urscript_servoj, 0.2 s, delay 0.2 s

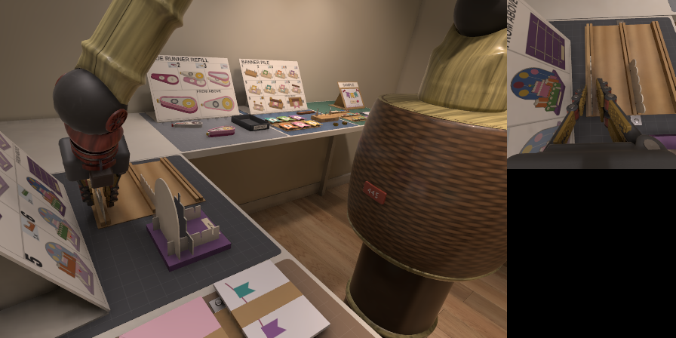R joints 2 57 18 70 -59 41 -56, 754 -178 43, 12 -57 -81, -97 -23 1, 21. Torso joints 326. Camera 669 390 356, -37 -83 -42, -93 37 8
servoj([0.0285, 1.0033, 0.3129, 1.2250, -1.0361, 0.7233, -0.9835])
rq_move(215)
set_torso([0.326])

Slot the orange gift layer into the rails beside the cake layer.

servoj([0.0287, 1.0073, 0.3150, 1.2225, -1.0393, 0.7193, -0.9780])
rq_move(255)
